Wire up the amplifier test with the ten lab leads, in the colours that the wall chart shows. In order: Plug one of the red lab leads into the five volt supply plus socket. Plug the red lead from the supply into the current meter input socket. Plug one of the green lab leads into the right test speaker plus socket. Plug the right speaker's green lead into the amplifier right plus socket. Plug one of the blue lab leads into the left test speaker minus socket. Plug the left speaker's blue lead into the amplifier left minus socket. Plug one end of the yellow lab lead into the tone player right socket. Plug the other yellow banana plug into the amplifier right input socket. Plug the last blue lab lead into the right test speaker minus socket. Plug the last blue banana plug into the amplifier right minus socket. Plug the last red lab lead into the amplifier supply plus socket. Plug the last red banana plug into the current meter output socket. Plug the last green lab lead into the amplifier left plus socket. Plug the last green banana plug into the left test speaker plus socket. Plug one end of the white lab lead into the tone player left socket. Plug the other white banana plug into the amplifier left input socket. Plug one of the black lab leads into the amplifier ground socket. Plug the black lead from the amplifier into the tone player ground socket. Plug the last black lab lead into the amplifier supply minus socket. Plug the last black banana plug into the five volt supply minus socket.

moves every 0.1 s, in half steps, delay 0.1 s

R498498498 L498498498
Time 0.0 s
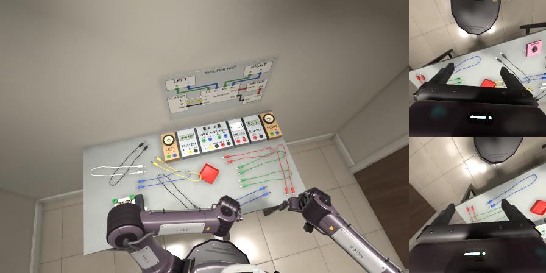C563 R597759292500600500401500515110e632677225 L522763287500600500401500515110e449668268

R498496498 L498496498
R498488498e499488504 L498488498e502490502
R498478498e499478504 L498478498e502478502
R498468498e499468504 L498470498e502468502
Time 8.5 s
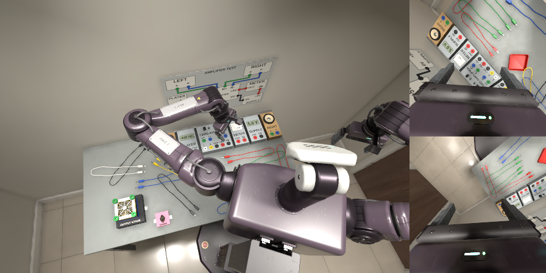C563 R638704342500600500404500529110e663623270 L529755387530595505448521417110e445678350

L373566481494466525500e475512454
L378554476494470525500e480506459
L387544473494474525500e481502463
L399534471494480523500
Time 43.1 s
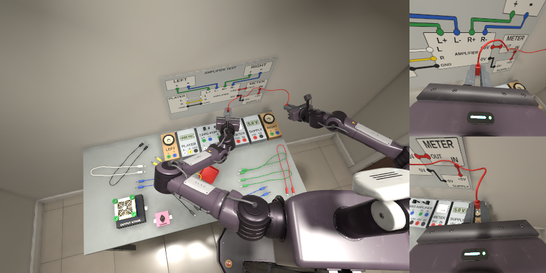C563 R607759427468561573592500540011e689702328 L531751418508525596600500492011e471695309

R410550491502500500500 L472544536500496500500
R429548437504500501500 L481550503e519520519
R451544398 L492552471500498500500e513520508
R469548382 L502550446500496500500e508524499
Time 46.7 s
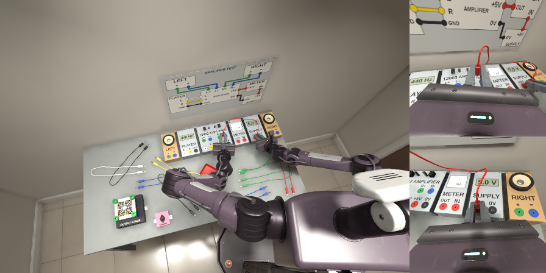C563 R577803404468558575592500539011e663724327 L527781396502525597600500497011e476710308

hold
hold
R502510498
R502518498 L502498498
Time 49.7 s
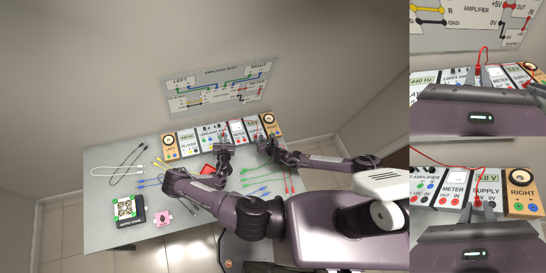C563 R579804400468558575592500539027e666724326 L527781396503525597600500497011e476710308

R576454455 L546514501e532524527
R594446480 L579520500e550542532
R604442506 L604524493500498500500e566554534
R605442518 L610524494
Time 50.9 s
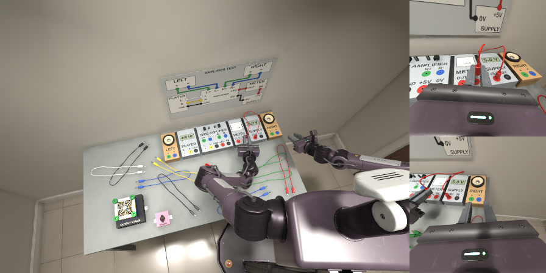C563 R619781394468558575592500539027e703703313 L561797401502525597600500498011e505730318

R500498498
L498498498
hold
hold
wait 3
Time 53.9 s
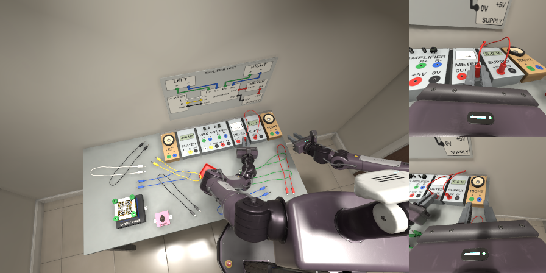C563 R618781393468558575592500539027e703703313 L561805401502523597600500498011e510734316

hold
hold
L498514500
L498504498
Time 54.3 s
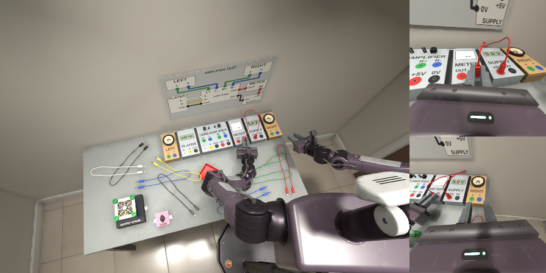C563 R618781393468558575592500539027e703703314 L561805401502523597600499498011e511735315

L498500498
L498496498
L498494498
hold
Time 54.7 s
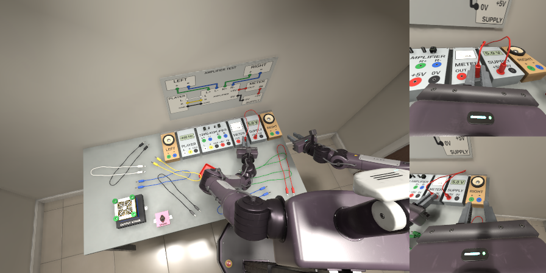C563 R618781394468558575592500539027e703703313 L561805401502525597600500498011e509734316

hold
hold
L498494498502500500516
hold
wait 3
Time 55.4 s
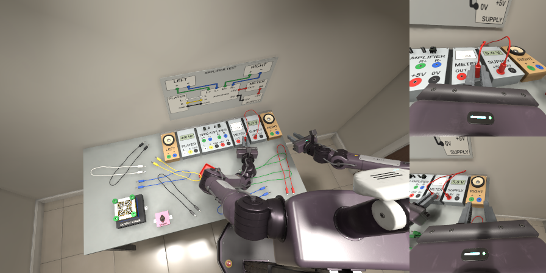C563 R618781394468558575592500539027e703703313 L561805402502525597600500498011e509734316

hold
L500500490e501496506
L499498482
L495492467500502498500
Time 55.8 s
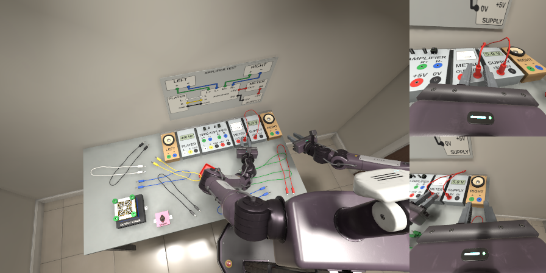C563 R618781394468558575592500539027e703703313 L561805401502525597600500498027e509733316

R499498496 L488484448500506498500
R487502490491506509500 L477480438495514503500
R472510482476514525500 L463482436485526516500
R454516471464522535500 L446484441476534527500
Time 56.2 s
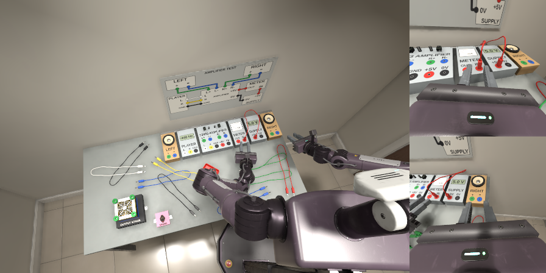C563 R618782393468559574593504538027e703703313 L558802391507527596600501493027e501730315

R439520462456528540500 L431488449468538536500
R428520457453532542500 L425490458464538539500
R424522454452534539500 L422490466463532541500e417394457
R424520452452532535500 L423490472463526541500e438412454
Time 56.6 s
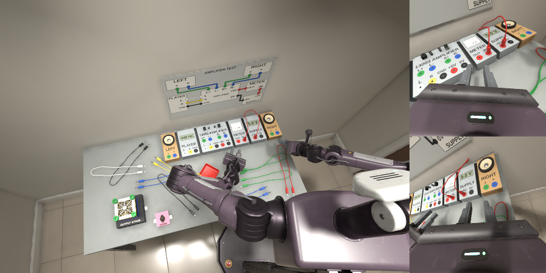C563 R605786386462570561591539512027e698709315 L544799380522550584591520464027e477708311

R428518455455532532500 L427490477463522541500
R430518455455532528500e451534517 L430490479464522539500
R432516457456534526500 L432490480464522537500
R432518457454536523500 L433488478462522535500
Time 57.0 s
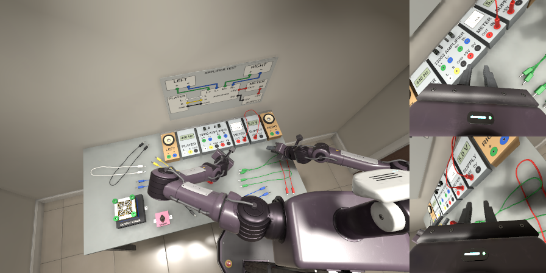C563 R588791376456578545577558473027e689717319 L528797375516576563574533442027e467692302

R430522455448538521500 L433486476458524534500
R430524455444542520500 L435484472455530532500
R432528453439548517500 L440482469453536527500
R440532457437550513500 L448478468454536521500
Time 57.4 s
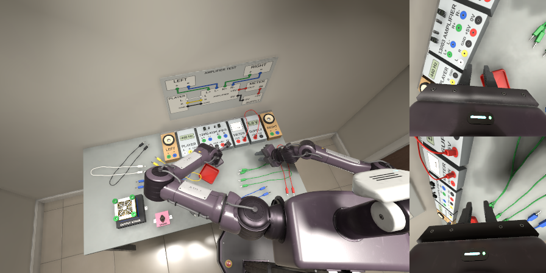C563 R571796367453584526552551432027e675727320 L513795370504593536552528419027e466685301

R451532464440548509500 L460480470457534514500
R468528473448542506500 L475484478468528509500
R481522481461532502500 L488490488483514506500
R492516487472522500500
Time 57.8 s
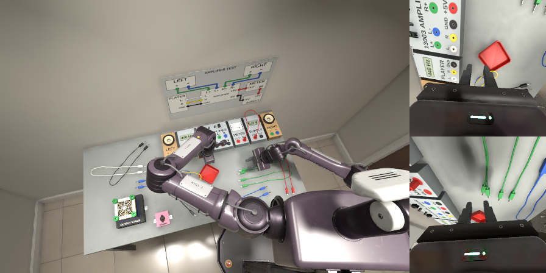C563 R560803360452587505519516403027e659734318 L504791364499600507527507404027e468683307

R497508493482514499500
R499504496492508501500 L500498498500500500500
R500502498
R502502498500500500500
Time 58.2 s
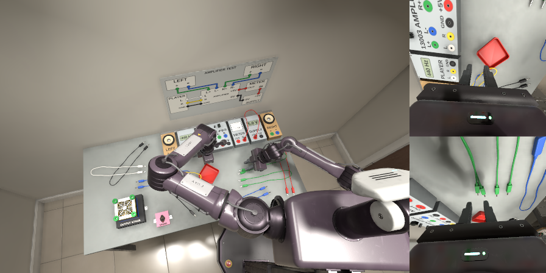C563 R558805358452587497507500400027e654735318 L503791363498600504525504403027e468682308

R502500498500500500500
hold
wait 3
R505498497 L505498497
hold
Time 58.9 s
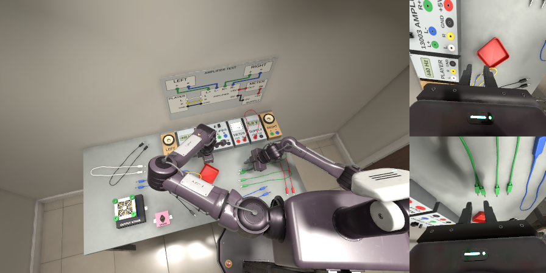C563 R558806358451587497506500400027e654735318 L503791363498600504525504403027e468682308

hold
R502498498
hold
R500502500
R497516506
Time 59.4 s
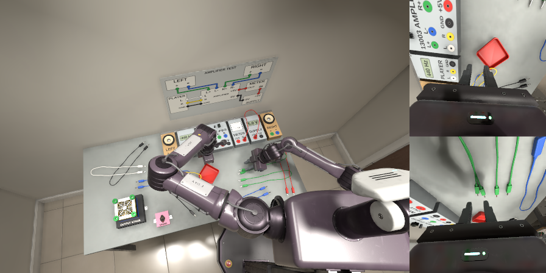C563 R559806358452587497506500400027e654735318 L504791363498600504525504403027e469683308

R492530513
R489536517
R489536517
R495526509
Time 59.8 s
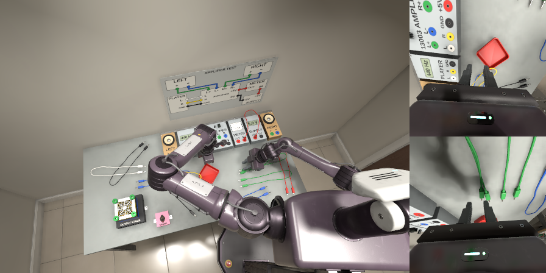C563 R556813361451587497506500400027e649735319 L504791363498600504525504403027e469683308

R500514502
R504510499
R503506496
R501502496
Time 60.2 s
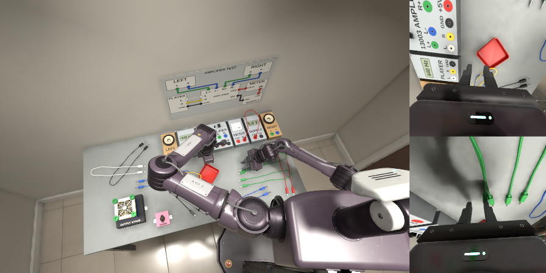C563 R556817362451587497506500400027e646734319 L504791363498600504525504403027e469683308

R500502498
R502502502
R501502506
R502502512
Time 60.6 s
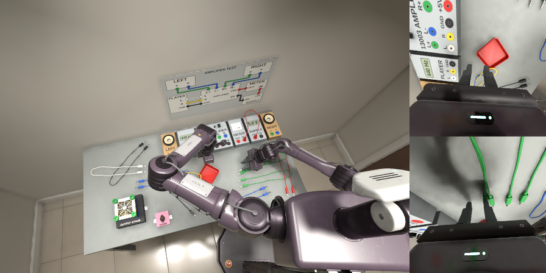C563 R556817363451587497506500400027e646734319 L504791363498600504525504403027e469683308

R502502516
R503502519
R503502519
R504502515
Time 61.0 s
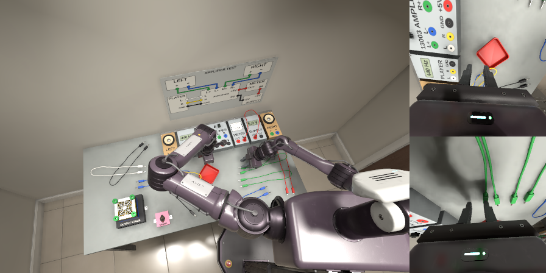C563 R555817366451587496506499400027e643732321 L504791363498600504525504403027e469683308

R504502511
R503496507
R504488503
R502474498
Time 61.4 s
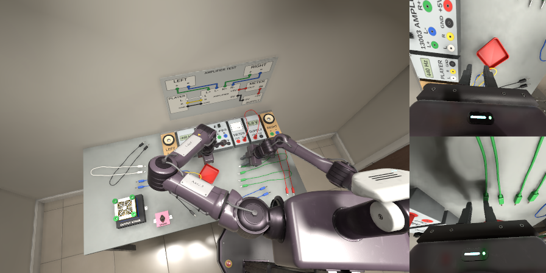C563 R556817368451587496506499400027e642731322 L504791363498600504525504403027e469683308

R502460498
R502456498
R502458498
R503472496
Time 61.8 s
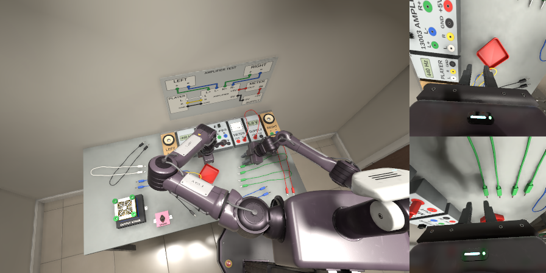C563 R556808369451587497506500400027e645731323 L504791363498600504525504403027e468683308

R502484498
L502498498
hold
R501498496
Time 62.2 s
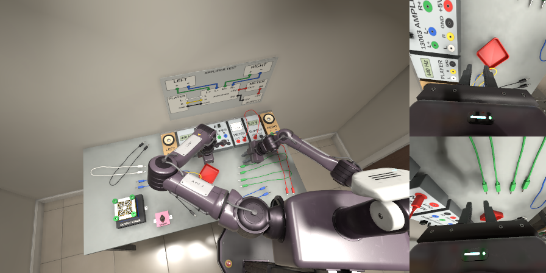C563 R556805369452587497506500400027e646730323 L504791363498600504525504403027e469683308

hold
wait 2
R504512486500490500500
R506528477500480500500
R506544475500478500500
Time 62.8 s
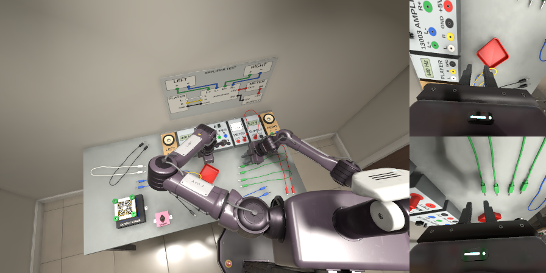C563 R556807368452587495509500400027e646730323 L504791363498600504525504403027e469682308

R506552475500480500500
R505542482500486500500
R505530491
R503518496
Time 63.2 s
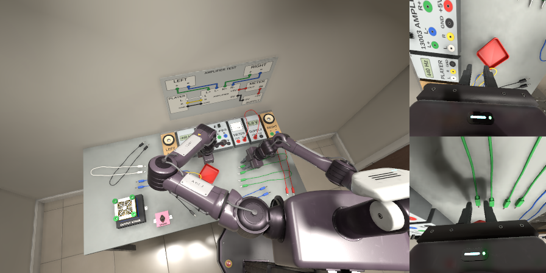C563 R556817363453587488524499403027e641730323 L504791363498600504525504403027e469683308

R503510496
hold
R503502496
hold
hold
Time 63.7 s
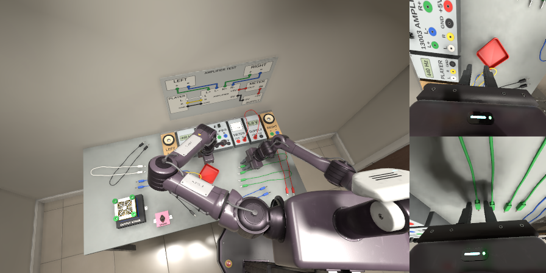C563 R556820363453587488524500403027e639730323 L504791363498600504525504403027e469682308

R503502496500500498473
hold
R503500496500500500500
hold
hold
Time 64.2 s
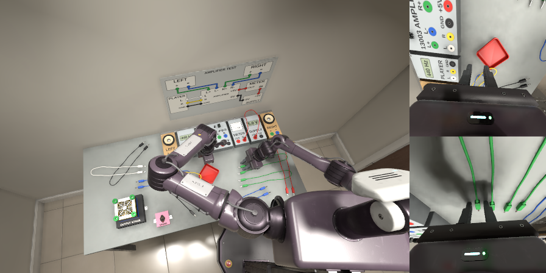C563 R556820363453588488524500403027e639730323 L504791363498600504525504403027e469683308

hold
hold
hold
R505496495
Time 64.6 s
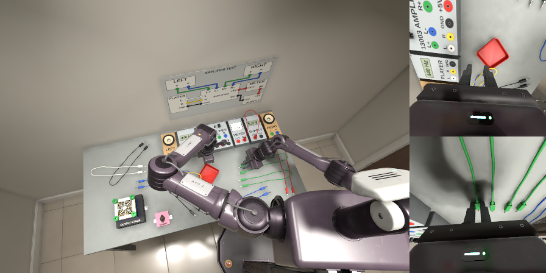C563 R556820363453588488524500403011e639730323 L504791363498600504525504403027e469683308

R507490495
R510474498502498500500
R519458497502496500500
R537446495506490503500 L513500496500500502500
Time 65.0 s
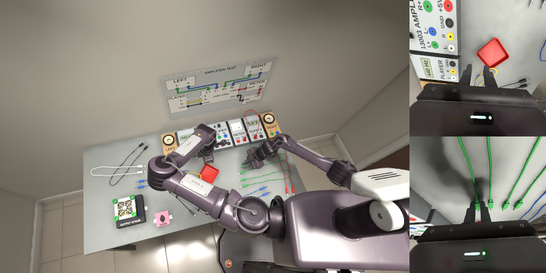C563 R558816363453588489525501403011e642730323 L503791363498600504525504403027e469683308

R558438493512484504500 L529504492497500504500
R580442490516480502500 L554510488495498503500
R599454489520478503500 L579512484493496503500
R611466488524480504500e615484475 L596512480491494503500e548514568
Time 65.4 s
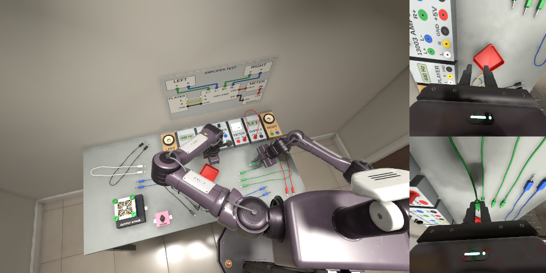C563 R572804361453588492537511408011e659730322 L512793362496600501526502404027e471684313

R615474489526482504500 L606512480490494502500
R613480487524482502500 L608512480491496507500
R611482486524484502500 L610514478495496509500
R605480489524488502500 L602518479496498512500
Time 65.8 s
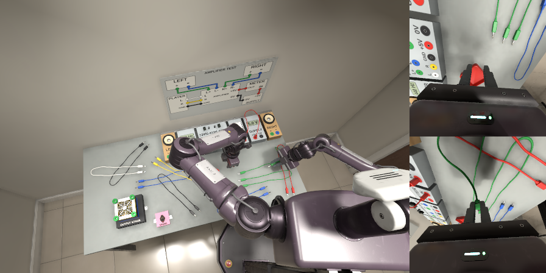C563 R597798359453588502549528417011e685726313 L535796357492600494530497405027e484688327

R593476488522490501500 L590524483500500516500
R572478491518494501500 L569528486502502516500
R547482495512500500500 L544530490500502512500
R525488498 L523528495499500508500
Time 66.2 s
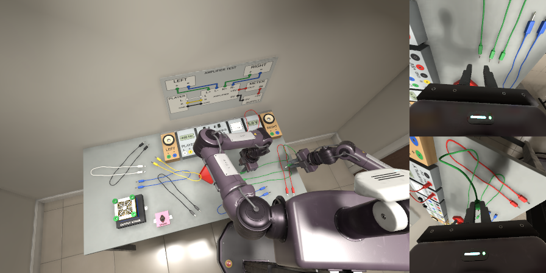C563 R616794357452587513553541426011e703718300 L553801354481598494530500405027e504695340

L509522497499500506500
L500512498
L500506498
hold
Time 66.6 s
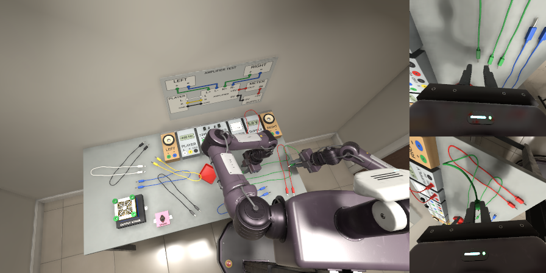C563 R618793357452587514553541426011e705716298 L555806354477597493530500405027e512699342

hold
hold
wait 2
R496500497 L494500499
R496500497502500500500
